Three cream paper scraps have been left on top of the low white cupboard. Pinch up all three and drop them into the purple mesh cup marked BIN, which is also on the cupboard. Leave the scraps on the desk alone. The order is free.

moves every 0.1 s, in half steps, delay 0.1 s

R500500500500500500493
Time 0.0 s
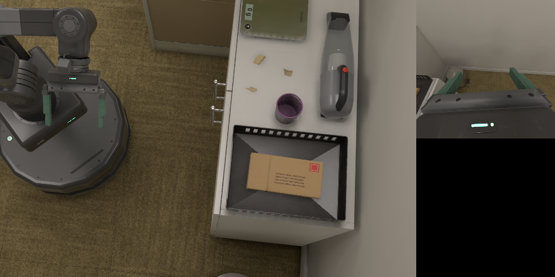C574 R424773336492555417401489502110e339744398

R512506506500498500500
R534518515502494500486
R556532525502488500500
R573542535502482500489
R581546542504480500500
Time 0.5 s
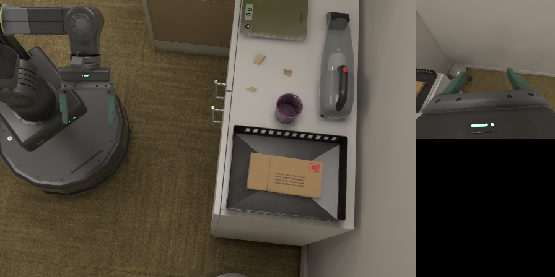C574 R435779341499556417401489493089e345743397

R585548542506478500493
R585550542506476500500
R585550542504476500494
R585550542504476498500
R583550542506474498493
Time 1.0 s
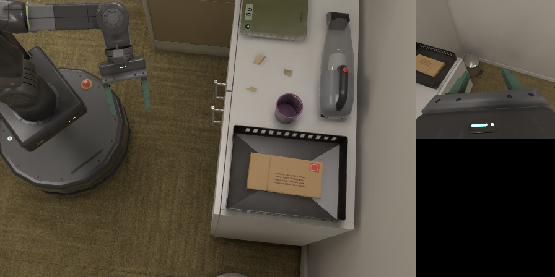C574 R459793353517559421405489472076e359743398

R583552544506472500500
R583552544506472500493
R583554542506472498500
R581554542506472498493
R581554542506472500500
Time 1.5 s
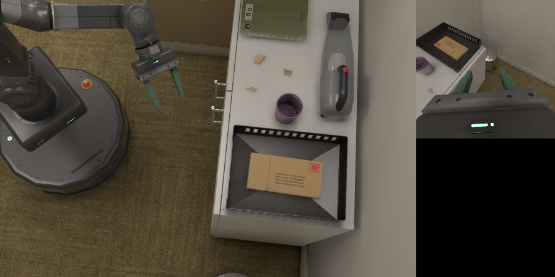C574 R482808366536563431415491448055e374745400

R581554540506470500493
R581554540506470498500
R579554540504472498500
R579556540504472500500
R579558538506472500500
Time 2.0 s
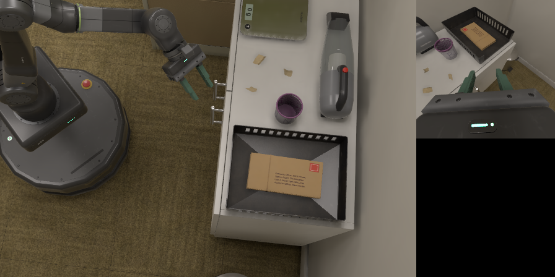C574 R504823378552566446432493427048e391749404

R579558536506474498500
R577560536506474498500
R577562536504476498500
R577562534504476498500
R573564531504476500500
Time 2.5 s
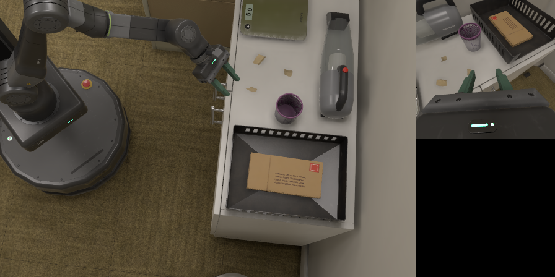C574 R526841388563568462451497413048e409758406

R569564527504480500500
R558556521504484498500
R542544513502488498500
R524526506502492498500
R512514504
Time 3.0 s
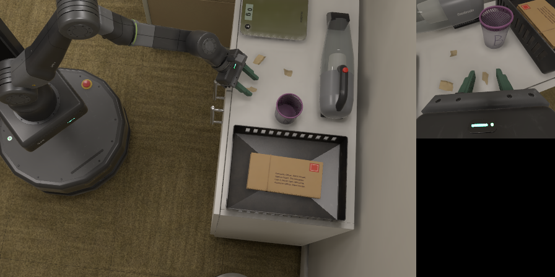C574 R541855393567569473463500407048e423768407

R504506502500498500500
hold
hold
R498496498
hold
hold
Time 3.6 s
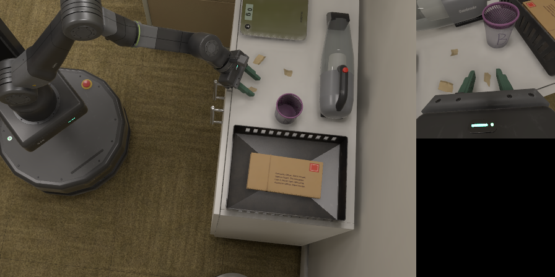C574 R541856394568569474464500407048e424769407

R498502500
R500508498
R500510498
R500508498
R498508498
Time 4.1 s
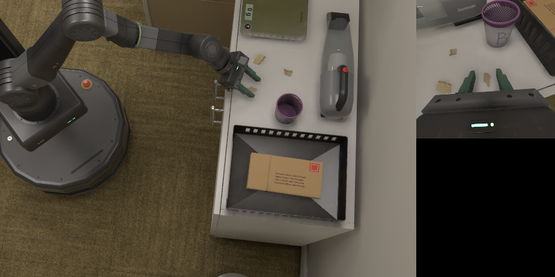C574 R542858393568569474464500407048e425770407

R498510498
R498510500
R498508500
R498508500
R498514500
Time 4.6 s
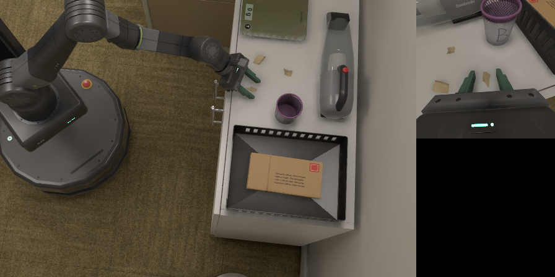C574 R542860393568569474464500407048e426770407

R498498500
hold
hold
hold
hold
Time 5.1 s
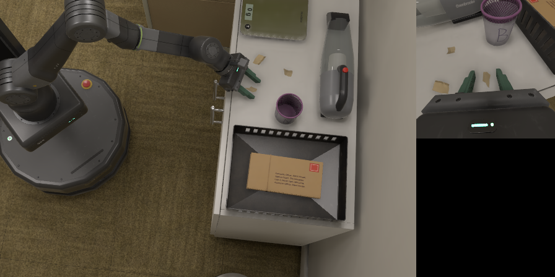C574 R542860393568569474464500407048e426770407

hold
R498498500500500500460
R498498500500500500460
R498498500500500500460
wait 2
R498498500500500500466
hold
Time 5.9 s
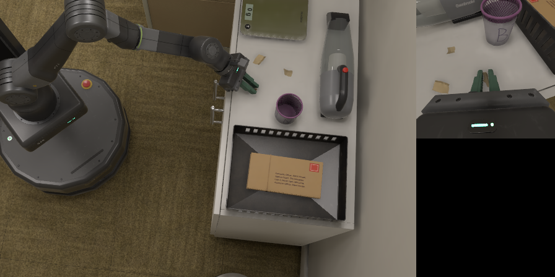C574 R542860393567569474464500407001e426770407

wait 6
R496496498
hold
R498498500
hold
hold
